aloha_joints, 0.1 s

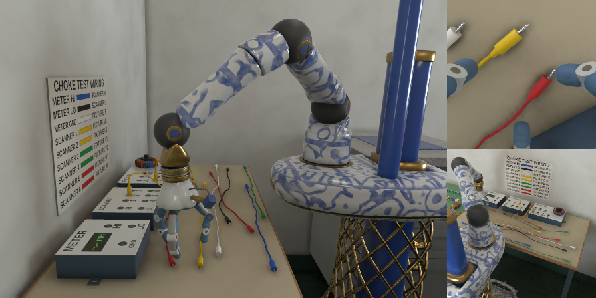R joints -55 57 -29 83 33 53 -7, 475 319 847, -8 -2 -100, 93 37 -8, 75, tips 0 -52 147, 37 21 144, -37 22 144. Torso joints 570. Base. Camera 413 1010 1210, -3 -98 -21, -100 3 3
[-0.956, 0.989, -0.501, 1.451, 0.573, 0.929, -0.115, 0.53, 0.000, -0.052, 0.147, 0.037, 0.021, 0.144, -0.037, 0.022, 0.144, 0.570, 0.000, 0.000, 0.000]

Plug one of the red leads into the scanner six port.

[-1.004, 1.005, -0.574, 1.463, 0.641, 0.933, 0.211, 0.39, 0.000, -0.043, 0.145, 0.026, 0.015, 0.132, -0.026, 0.015, 0.132, 0.570, 0.000, 0.000, 0.000]
